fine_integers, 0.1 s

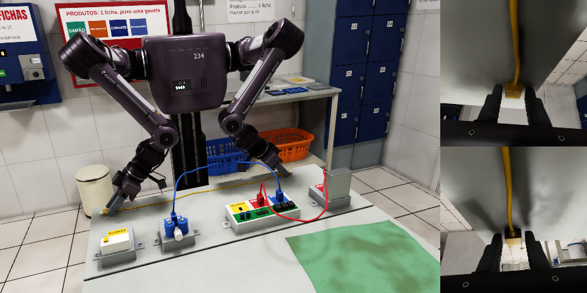R 370 -321 18, 3 -67 -75, 100 4 0, 31. L 345 261 18, -3 67 -74, -100 -4 0, 31. Base. Camera 1199 -199 520, -89 24 -39, 28 96 -5
36994,-32056,1758,17551,18291,-6687,3083,34489,26076,1804,-18349,17648,7082,3082,0,0,0

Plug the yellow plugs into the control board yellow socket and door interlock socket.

37011,-32019,1726,17554,18309,-6676,0,34524,26159,1758,-18358,17665,7077,0,-4,-1,0
